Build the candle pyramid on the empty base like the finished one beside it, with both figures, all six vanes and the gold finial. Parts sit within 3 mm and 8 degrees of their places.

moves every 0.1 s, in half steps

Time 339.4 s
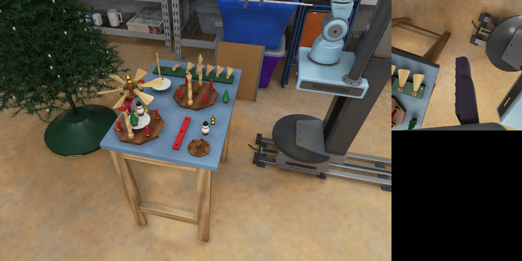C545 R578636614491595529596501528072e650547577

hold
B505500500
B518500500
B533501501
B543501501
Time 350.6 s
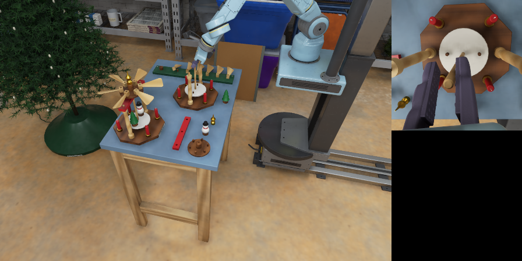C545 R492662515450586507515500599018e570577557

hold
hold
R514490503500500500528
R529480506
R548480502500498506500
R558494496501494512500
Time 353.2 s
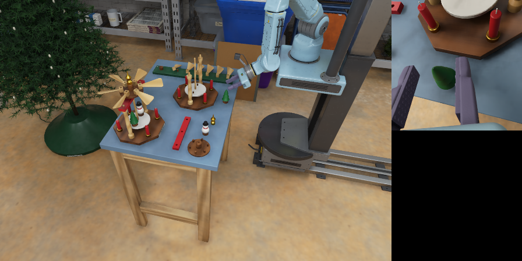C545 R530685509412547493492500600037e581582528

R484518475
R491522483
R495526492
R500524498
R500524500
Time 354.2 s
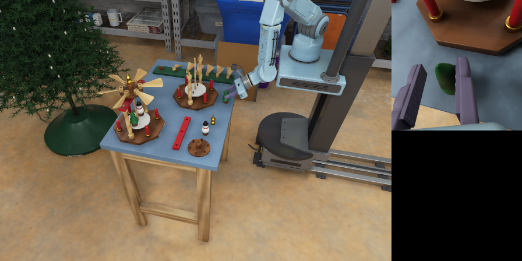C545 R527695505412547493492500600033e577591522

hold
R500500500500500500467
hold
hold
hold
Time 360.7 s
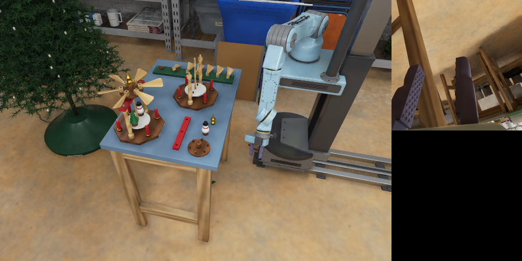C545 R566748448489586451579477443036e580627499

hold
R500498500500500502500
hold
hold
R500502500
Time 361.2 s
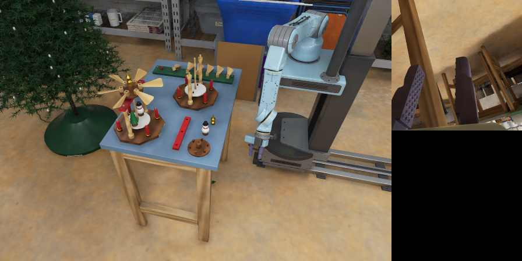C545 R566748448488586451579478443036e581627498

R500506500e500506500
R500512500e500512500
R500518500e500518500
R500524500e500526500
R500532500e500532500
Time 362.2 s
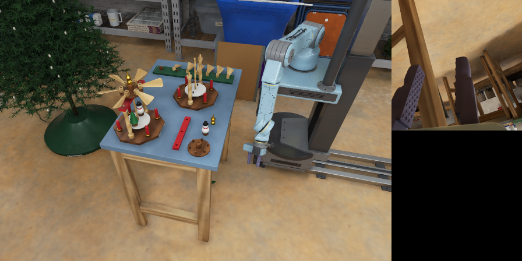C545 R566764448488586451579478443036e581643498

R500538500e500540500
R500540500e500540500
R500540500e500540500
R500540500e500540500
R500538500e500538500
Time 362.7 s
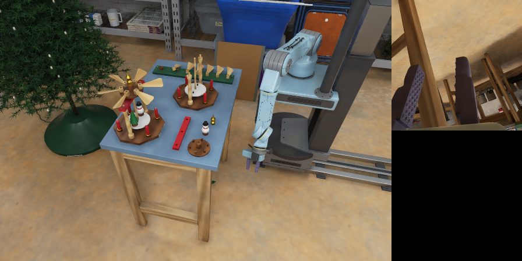C545 R566775448488586451579478443036e581654498

R500536500e500536500
R500536500e500536500
R500536500e500536500
R500536500e500536500
R500534500e500534500
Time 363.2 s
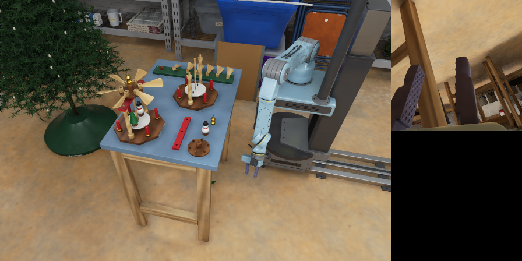C545 R566785448488586451579478443036e581664498

R500534500e500534500
R500534500e502534500
R500540500e502540500
R500544500e500544500
R500542500e500542500
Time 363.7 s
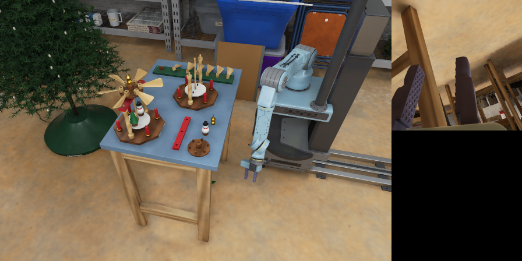C545 R566796448488586451579478443036e581675498

R500542500e500542500
R500542500e500542500
R500540500e500540500
R500536500e500538500
R500542500e500542500
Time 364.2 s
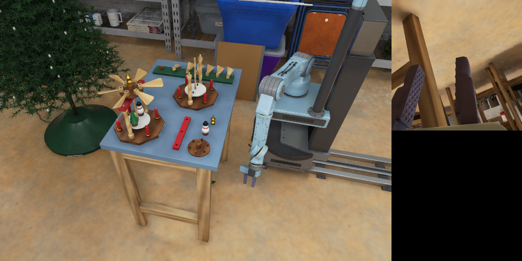C545 R566806448488586451579478443036e581686498

R500546500e500546500
R500544500e500544500
R500540500e500540500
R500538500e500538500
R500538500e500538500
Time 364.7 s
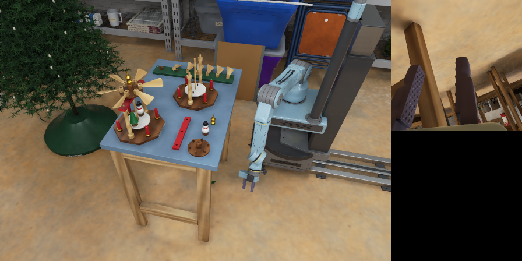C545 R566819448488586451579478443036e581698498

R500540500e500540500
R500542500e500542500
R500538500e500540500
R500538500e500538500
R500538500e500538500
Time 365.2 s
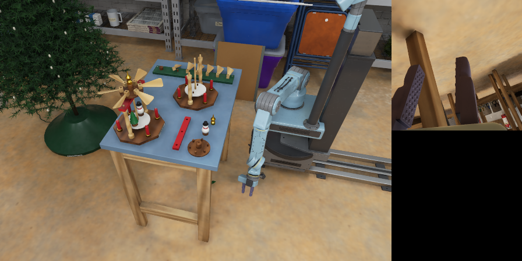C545 R566829448488586451579478443036e581709498

R500538500e500538500
R500540500e500540500
R500540500e500540500
R500538500e500538500
R500538500e500538500
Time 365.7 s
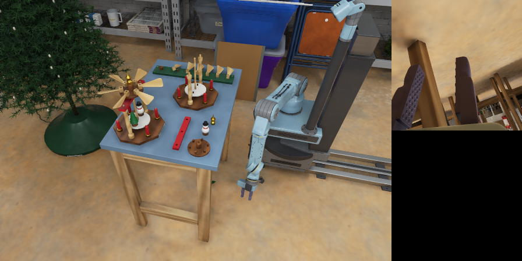C545 R566840448488586451579478443036e581719498

R500534500e500534500
R500528500e500528502
R500522500e502522502
R500516500e502518500
R500508500e500508500
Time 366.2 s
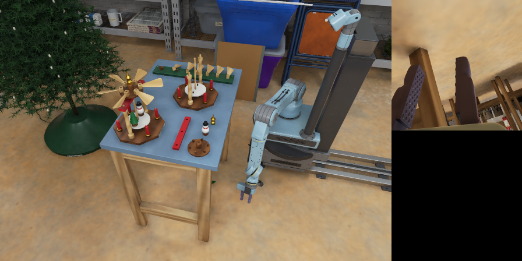C545 R566847448488586451579478443036e582727498

Re500504500
hold
hold
hold
hold
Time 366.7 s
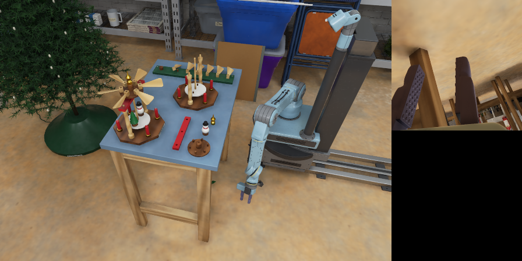C545 R566848448488586451579478443036e582727498

R491508513500502502500
R480518528502506504500
R469528544504510506500
R458534557505512508500
R449542570505514510500
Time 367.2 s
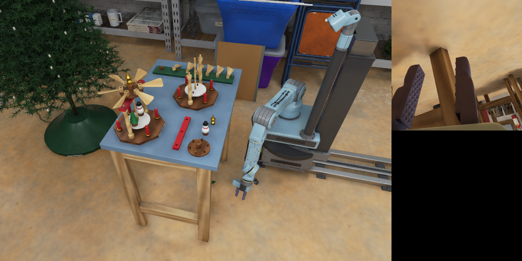C545 R558854459480587455575484436036e581730498

R442548581505518512500
R440550583505518512500
R440550585507518512500
R440550585507518512500
R442548583507518512500
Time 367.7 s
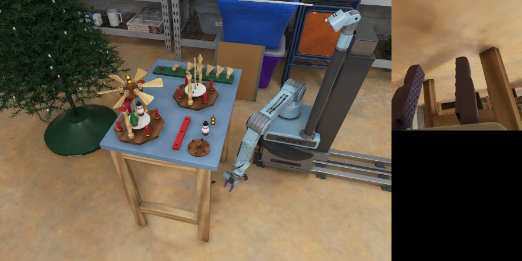C545 R542868482464586465564496423036e576742500

R446550584505520510500
R452550586505520510500
R463554591502524506500
R475554590500526502500e480558526
R486550581500526500500e482552525
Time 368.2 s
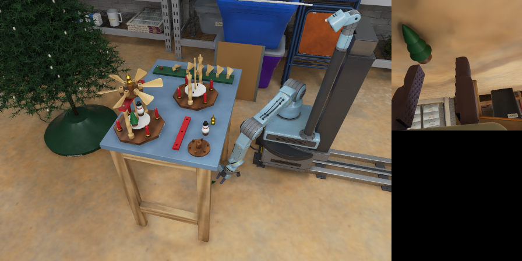C545 R531882506453585476546500411036e569758507

R493538563500522500500e486540523
R498530548500516500500
R499520534500510500500
R499510516500506500500
hold
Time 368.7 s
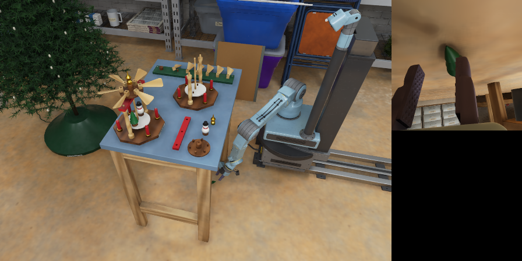C545 R531888516451585481536500407036e566765511

hold
R500500500
hold
R490506495500498500500
R477512490
R471516486498496500500
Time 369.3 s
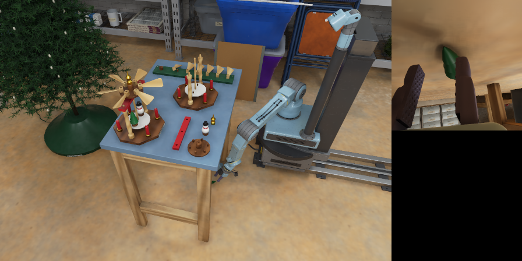C545 R527890514451585481537500407036e566767512

R469518486
R473518488500496500500
R479514492
R485514493
R490514495
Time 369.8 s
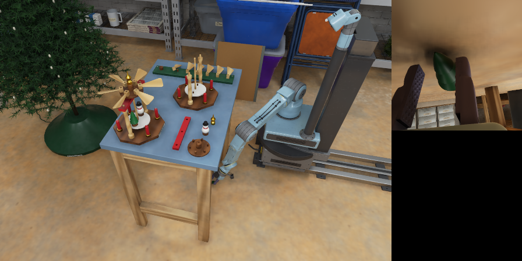C545 R521894512451585479539500408036e565772515

R494508496
hold
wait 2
R496502502
R492504505
hold
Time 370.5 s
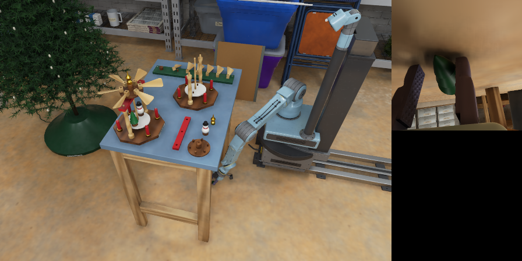C545 R520895512451585479539500408036e564773516

R498502500
hold
hold
R500500500500500500464
hold
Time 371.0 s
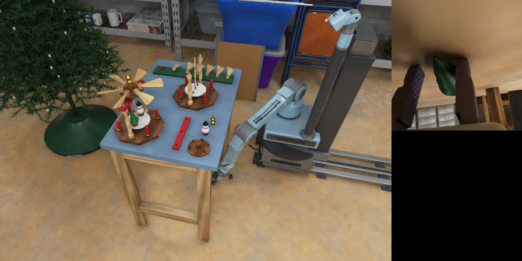C545 R520896512451585479539500408036e564774517

hold
hold
hold
hold
hold
hold
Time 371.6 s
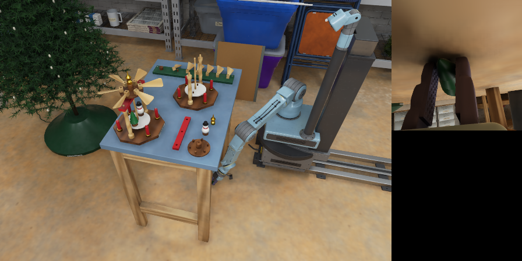C545 R520896512451585479539500408019e564774517

R504484502
R510468501
R515460491500494500500
R522462474500488500500
R532466445498480500500
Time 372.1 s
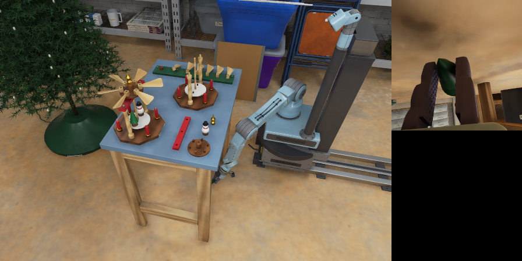C545 R524887508453585476545500411019e564765514

R542472423498472500500
R549474408498468500500e539474453
R551472404498466500500e537474457
R553468408498466498500e533468463
R556460412498470496500e528458470
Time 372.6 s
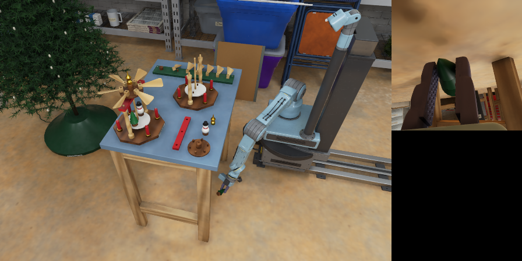C545 R538879483463584461570498428019e573757503

R560454417496472496500e522452476
R558446423496476494500e522446478
R561438425495478492500
R561434429495480492500
R559436433495480492500
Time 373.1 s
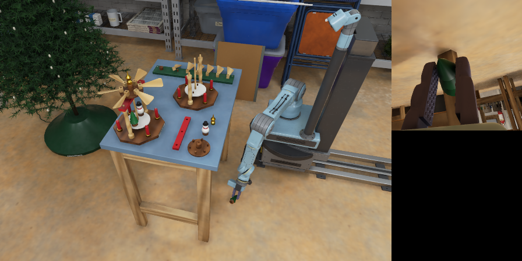C545 R555863462477584451583491445019e580742497

R559436433495480492500
R556440438495482492500
R550448448496484494500
R539458459496488494500
R526472472498492496500
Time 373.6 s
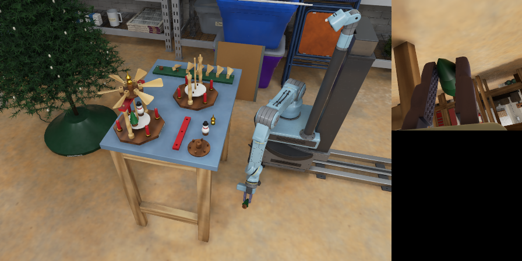C545 R568849448489583446589484458019e583729496

R513486485
hold
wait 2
R500496500
R500490500e502490500
R500484500e502484498
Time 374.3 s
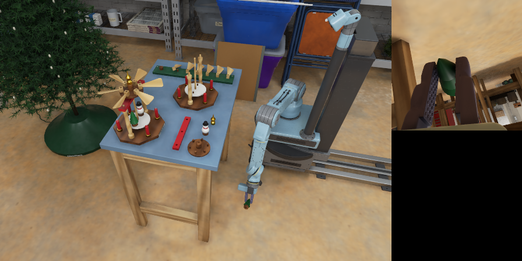C545 R569846447490583446590484459019e584726496

R500480500e500478498
R500474500e500474500
R500466500e500466500
R498458500e500458500
R498452500e500454500
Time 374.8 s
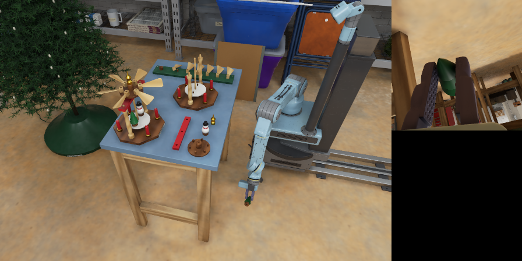C545 R568837447490583445590484459019e584717496

R500454502e500452502
R500450500e500450502
R500454500e500454500
R500456500e500456500
R500458500e500458500
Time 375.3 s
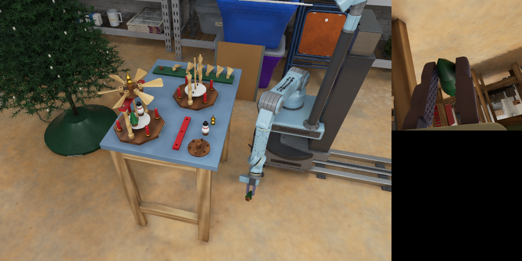C545 R568824447490583446590484459019e584704497

R500458500e500458500
R500458500e500458500
R500458500e500458500
R500460500e500460500
R500458500e500458500
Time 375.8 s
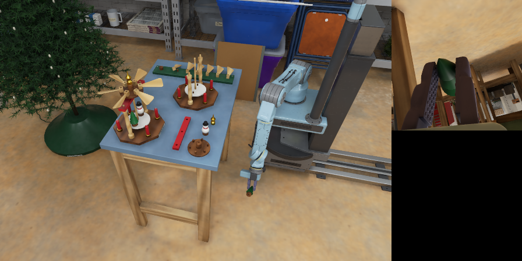C545 R568813447490583446590484459019e584693497

R500456500e500456500
R500458498e500458500
R500462500e500462500
R500462500e500462500
R500462500e500460500
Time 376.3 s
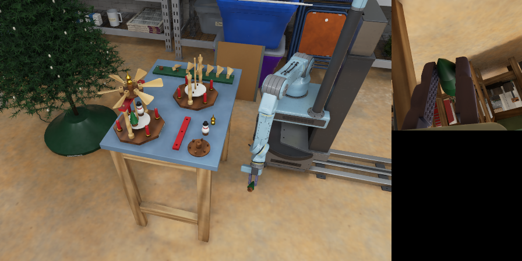C545 R568802447490583446590484459019e584682497

R500456500e500456500
R500458500e500458500
R500460500e500460500
R500462500e500462500
R500462500e500462500
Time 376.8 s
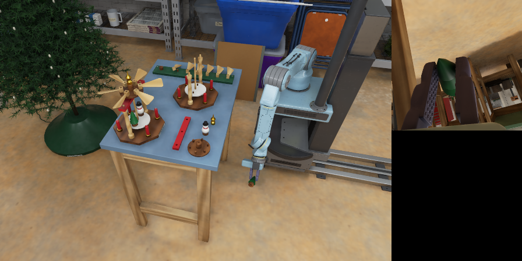C545 R568791447490583446590484459019e584670497

R500462500e500462500
R500460500e500460500
R500460500e500460500
R500460500e500460500
R500460500e500460500
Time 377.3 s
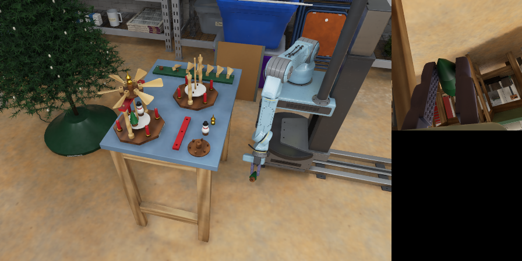C545 R568779447490583446590484459019e584659497

R500458500e500458500
R500458500e500458500
R500460500e500460500
R500460500e500460500
R500458500e500458500
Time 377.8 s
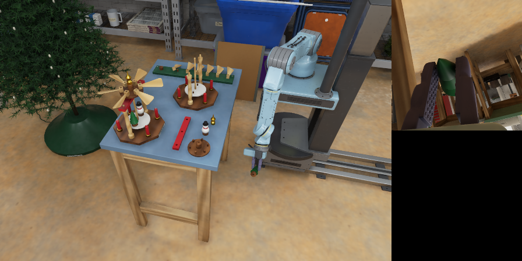C545 R568768447490583446590484459019e584648497

R500458500e500458500
R500460500e500460500
R500464500e500462500
R500460500e500460500
R500460500e500460500
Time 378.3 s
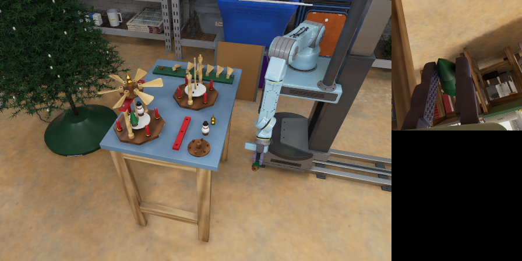C545 R568757447490583446590484459019e584637497

R500460500e500460500
R500466500e500466498
R500472500e500472498
R500478500e500478498
R500486500e502484498
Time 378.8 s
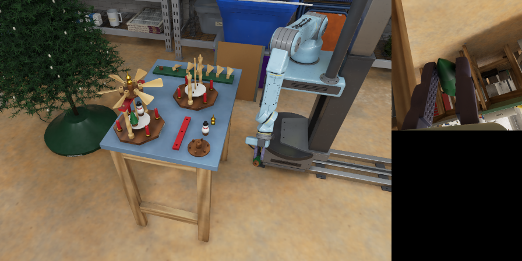C545 R568749447490583446590484459019e584628496

R500490500
hold
hold
hold
R498480504500494502500
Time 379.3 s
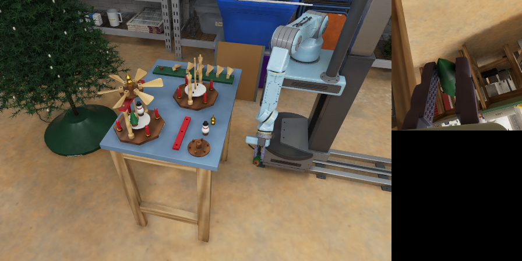C545 R568747447490583446590484459019e584627496

R495456510500488504500
R491430515500482506500
R489414519501478508500
R488402525503474510500
R484400529505472512500
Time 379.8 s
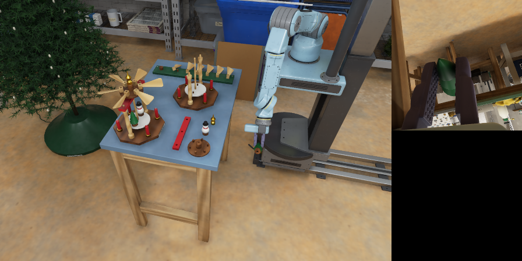C545 R566728452494583445596491475019e581609505

R479400538511470515500
R477406546518468521500
R472408556524466528500
R469416566528464532500
R465424575535464538500
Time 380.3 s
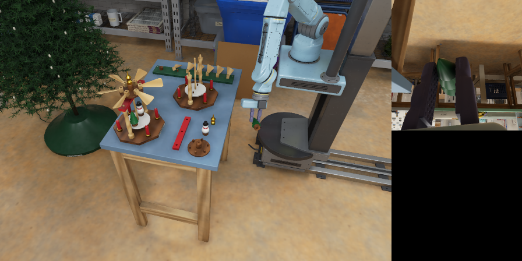C545 R560703466489591459599515507019e580586524

R460428581539462543500
R460430581541462545500e543438535
R458432581541464545500e552444524
R458432581543464545500
R456432580546464547500
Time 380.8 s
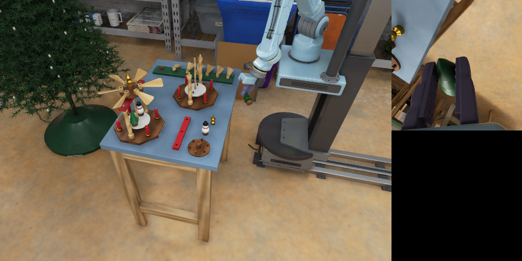C545 R550685486463592484580540546019e593569534

R445442570547466545500
R434456557549468544500
R421474540551470544500
R412486527555474542500
R401498515557478542500
